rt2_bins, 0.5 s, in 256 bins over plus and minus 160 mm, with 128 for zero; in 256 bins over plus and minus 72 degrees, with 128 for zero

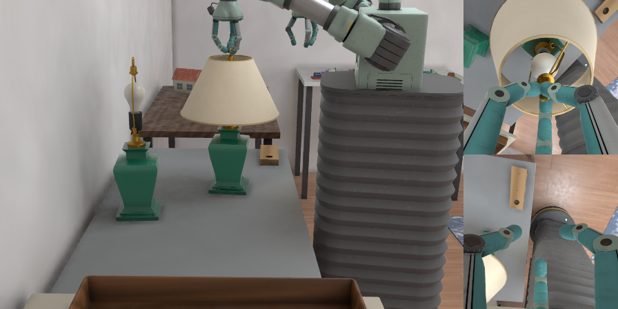R 286 -434 1171, 0 0 -100, -98 22 0, 56, tips 0 -36 146, 31 18 147, -31 18 147. L 502 -63 1184, 0 0 -100, -22 -97 0, 5, tips 0 7 143, 5 -4 143, -18 -2 146. Base. Camera 172 1752 1421, 16 -94 -30, -98 -17 1

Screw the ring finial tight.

0 128 128 128 128 128 128 154 128 128 128 128 128 128 128 128 128 128 128 128 128 128 137 214 128 140 131 143 120 133 112 122 134 128 128 128
